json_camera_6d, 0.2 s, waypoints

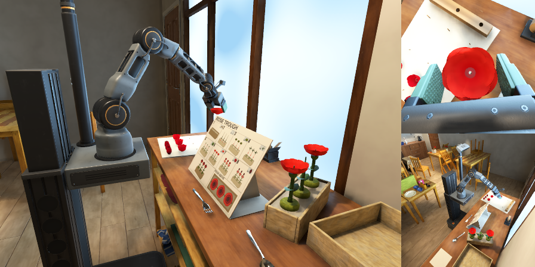R 93 -140 1270, 35 56 75, 84 16 -52, 77. Base. Camera 500, 0 -96 -28
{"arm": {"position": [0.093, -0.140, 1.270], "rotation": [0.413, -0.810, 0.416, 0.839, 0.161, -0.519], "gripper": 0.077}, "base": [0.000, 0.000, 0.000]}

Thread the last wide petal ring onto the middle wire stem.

{"arm": {"position": [0.111, -0.149, 1.203], "rotation": [0.441, -0.802, 0.403, 0.814, 0.169, -0.555], "gripper": 0.068}, "base": [0.000, 0.000, 0.000]}
